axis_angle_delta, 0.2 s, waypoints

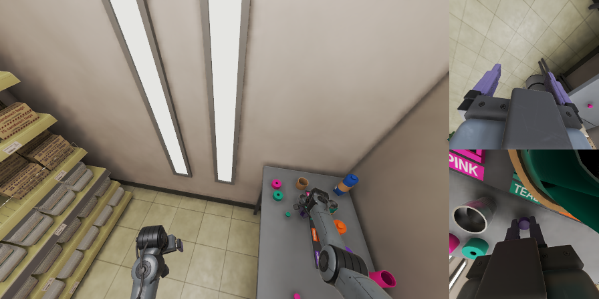R 468 -542 854, 0 -1 -100, -99 -12 0, 24. L 432 166 1009, 0 0 -100, 0 -100 0, 94. Base. Head -15 48. Camera 236 -20 1798, 64 -17 -75, -25 -97 0

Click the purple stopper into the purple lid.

right position: -0.8 -0.8 3.5; rotation: -0.99 -0.10 -0.01 3.0; gripper: 1.4
left position: 0.0 0.0 0.0
base: 0.0 0.0 0.0
